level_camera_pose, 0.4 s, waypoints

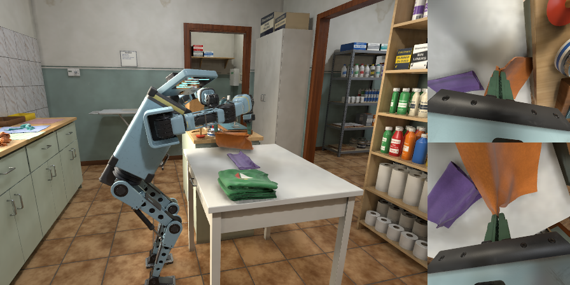R 237 323 1560, 13 99 -4, 27 0 96, 3. L 20 322 1620, 13 99 -4, 28 0 96, 3. Base. Camera 1291, 0 25 97, 100 -1 0
R559581640513599496527500596003 L505581655513599496528500596003 B500500500

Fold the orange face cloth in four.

R557565637513599494539500592002 L504564658512599495540500592000
